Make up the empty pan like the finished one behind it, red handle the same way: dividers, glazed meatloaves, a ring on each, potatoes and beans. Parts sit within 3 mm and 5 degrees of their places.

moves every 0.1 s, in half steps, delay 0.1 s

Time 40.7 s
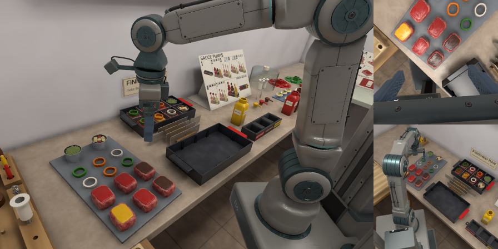C532 R482582375501600500487500599110e566501362

R502500504
hold
R500500500
hold
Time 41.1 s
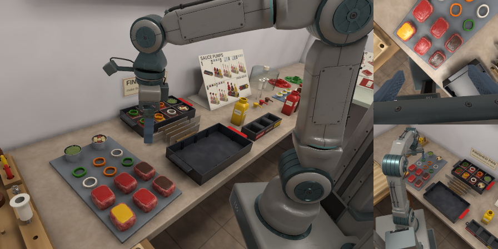C532 R482582375501600500486500599110e566501361

hold
hold
R505508518500514500460
R510518537500528500460
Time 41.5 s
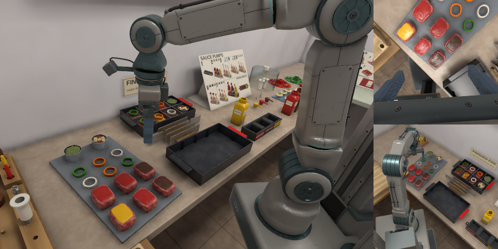C532 R482582375501600500486500599110e566501361

R514524549500538500460
R516524549500540500460
R516522549500538500460
R514522549500538500476
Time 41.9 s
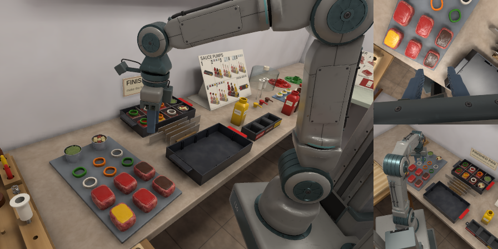C532 R485587384501600500513500599029e566501362

R514524551500538500500
R514524551500540500500
R516524549500540500500
R516524549500538500500
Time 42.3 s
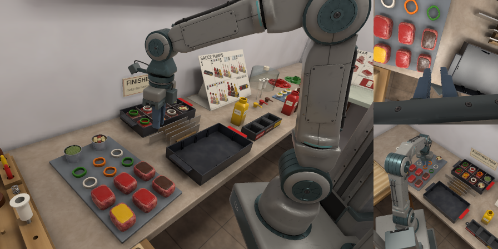C532 R488592395501600499540500592016e565502364

R514524549500538500500
R514522549500538500500
R514522549502538500500
R516524549502538500500
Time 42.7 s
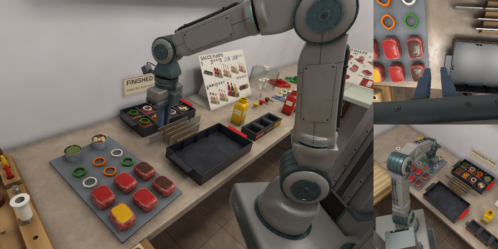C532 R491597405501600499563500577016e563503367

R514524549500540500500
R514524551500540500500
R514522551500538500500
R516524549500538500500
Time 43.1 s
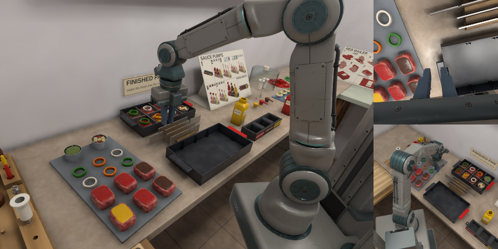C532 R494602415501600499583500556016e559504370

R516522549500538500500
R514524549500538500500
R514522549502538500500
R514524549502540500500
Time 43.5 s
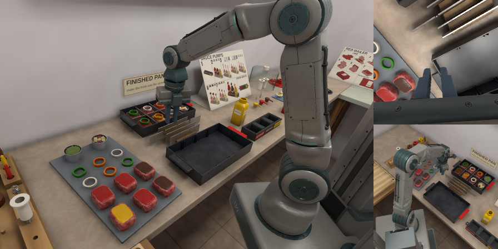C532 R497607425501600499595500532016e556506374

R514522549500540500500
R514524549500538500500
R516524551500538500500
R516524549500538500500
